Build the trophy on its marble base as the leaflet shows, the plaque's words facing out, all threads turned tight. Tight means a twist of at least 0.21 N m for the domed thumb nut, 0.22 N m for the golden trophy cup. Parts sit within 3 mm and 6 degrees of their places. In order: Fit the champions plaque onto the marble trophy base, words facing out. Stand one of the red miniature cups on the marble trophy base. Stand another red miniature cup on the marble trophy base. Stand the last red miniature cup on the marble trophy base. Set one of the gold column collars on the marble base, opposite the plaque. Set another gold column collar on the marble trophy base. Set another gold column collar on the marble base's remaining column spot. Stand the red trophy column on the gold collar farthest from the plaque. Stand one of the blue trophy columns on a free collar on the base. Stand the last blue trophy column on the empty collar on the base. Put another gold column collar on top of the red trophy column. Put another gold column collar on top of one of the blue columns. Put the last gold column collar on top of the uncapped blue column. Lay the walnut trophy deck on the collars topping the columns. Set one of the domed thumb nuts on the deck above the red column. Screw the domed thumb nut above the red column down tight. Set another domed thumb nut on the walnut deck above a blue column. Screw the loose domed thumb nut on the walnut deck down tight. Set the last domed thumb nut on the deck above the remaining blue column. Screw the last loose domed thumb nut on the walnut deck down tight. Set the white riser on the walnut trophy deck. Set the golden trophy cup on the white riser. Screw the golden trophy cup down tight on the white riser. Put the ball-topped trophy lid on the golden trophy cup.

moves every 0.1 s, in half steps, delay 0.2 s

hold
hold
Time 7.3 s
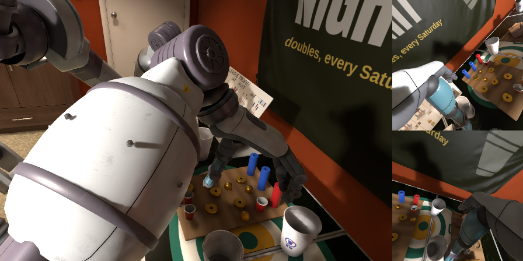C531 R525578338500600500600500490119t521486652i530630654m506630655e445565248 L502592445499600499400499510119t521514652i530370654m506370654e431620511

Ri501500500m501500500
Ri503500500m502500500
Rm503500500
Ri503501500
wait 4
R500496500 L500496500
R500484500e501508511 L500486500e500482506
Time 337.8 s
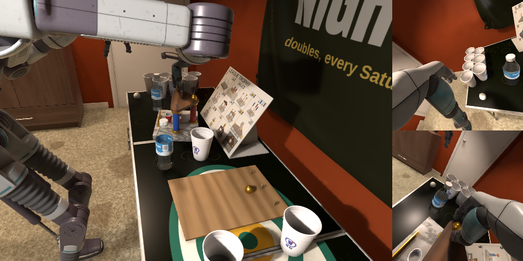C531 R479609541500600501479499598029t522534653i534583655m509583654e505523408 L392584595501600502431502427119t521514652i530370654m506370654e283589538

R500502500500528500500t500499500i500495500m500501500e499520489
R498502499500546500500t500505498i500499499m500497498e494560479
R496502499500556500500t501512496i499496498m500494497e488594478
R500500500500560500500t502518495i499494498m499490497e479604485
R500500500500572500500t503518495m499489496
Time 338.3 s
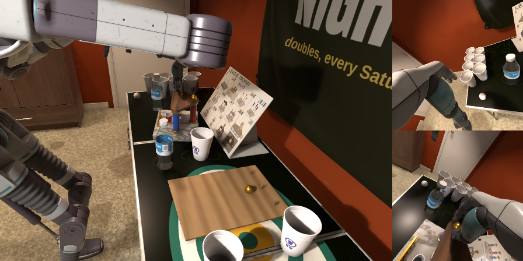C531 R479609541500600501501499600019t521538653i534576654m509580655e504528406 L392584595501600502431502427119t521514652i530370654m506370654e283589538

R499498502501582498500i499493498
R499500504501594496500t501516495
R499500504499604498500e465554575
R499500502499612498500
R499500502499614498500e453532609
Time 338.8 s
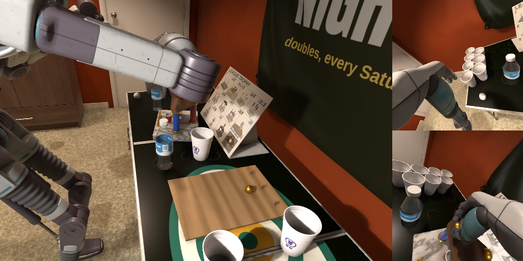C531 R479609541500600502567499574016t522540653i534576654m509578654e498550408 L392584595501600502431502427119t521514652i530370654m506370654e283589538

R499498502497614497500e451518615
R499500502496614499500e458482619
R499500502496610499500e473436617
R499500502496598499500e489390607
R500498500496588499500e489384593
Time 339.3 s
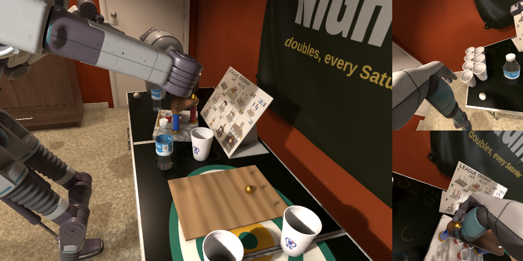C531 R479609542500600502598500482016t522540653i534576654m509578654e487557434 L392584595501600502431502427119t521514652i530370654m506370654e283589538

R501498498496568499500t500508498i499496499m500496499e486416569
R501498498496540501500t499500500i500499500m500500501e487458538
R501498498498514501500t500499500i500501500m500501500
R499500498499498502500
R499500498500468500500t500500499i500501500m500501499e513506479
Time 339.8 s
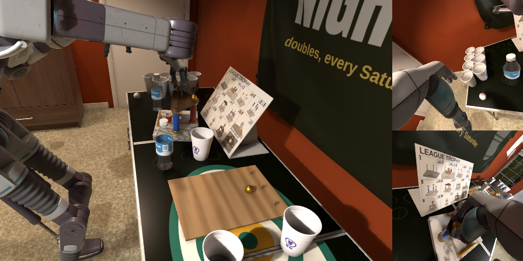C531 R479609542501600499571498430018t522539653i534576654m509579655e484536454 L392584595501600502431502427119t521514652i530370654m506370654e283589538

R499500498500426500500t500499500i500501500m500501500e529520444
R499500498500396500500t500495500i500505500m500505500e541540412
R499500498500384500500t499493500i499508500m500507500e541560391
R499500498502384501500i499508500e538558380
R501498496502386501500i499503500m500502500e542522381
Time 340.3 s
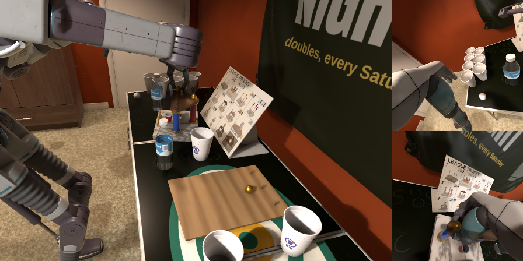C531 R479609542501600499597498477025t522535653i535580654m509582655e488539444 L392584595501600502431502428119t521514652i530370654m506370654e283589538

R503496497502386499500t500499500m500499500
R501498498502384501500e545458392
R501496498504388501500e539448405
R501498496503398503500
R501500496503408503500e521446450
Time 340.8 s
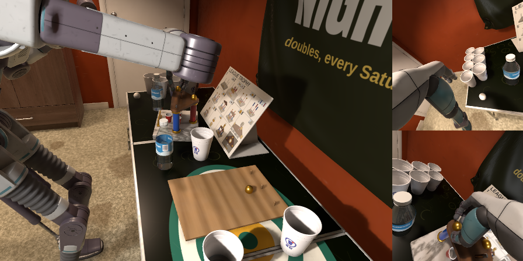C531 R479609542502600499570499572034t521531653i533585654m509585654e499541417 L392584595501600502431502427119t521514652i530370654m506370654e283589538

R502496501503420503500
R504494501503434503500
R504498501501442502500
R504498501501446502500
R502496501501460502500
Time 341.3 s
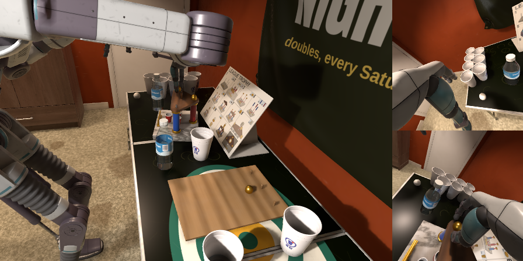C531 R479610541501600501504499600033t521531653i533585654m509585654e504527407 L392584595501600502431502427119t521514652i530370654m506370654e283588538

R502498501502480501500
hold
hold
hold
hold
R499500502500496500500t500501500i500499500m500498500
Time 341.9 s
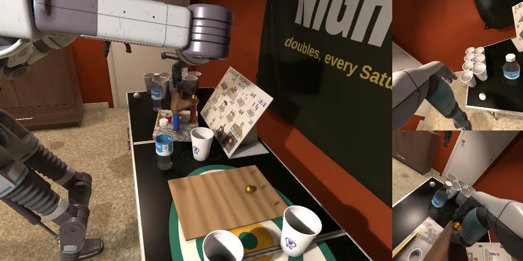C531 R479609541500600502481498598033t521531653i533585654m509585654e505523408 L392584595501600502431502427119t521514652i530370654m506370654e283588538

R500500500500494500500t500505500i500495500m500495500
R500500500500498500500t500508500i500492500m500491500e501494502
R500500500500508500500t500511500i500490500m500494500e502494501
R498500499500528500500t500505500i500495500m500499500e498520491
R498500499499546502500t500498500i500496500e494560479
R498502499500554500500t501505498i500499499m500495498e486592477
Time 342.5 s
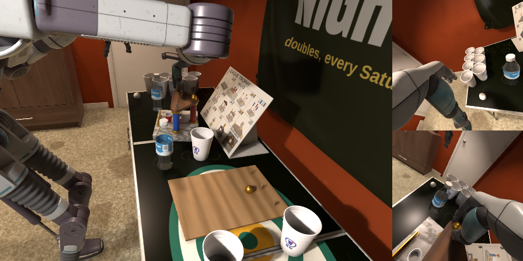C531 R479609541500600502481498598020t521537653i533578655m509579655e505523408 L392584595501600502431502427119t521514652i530370654m506370654e283589538

R498502499500560500500t502512497i499496498m500491497e479606485
R500500500501572498500t502517495i499494498m500489496
R500500500501584498500
R499500502501594498500i499493498
R499500502499604498500e463556575
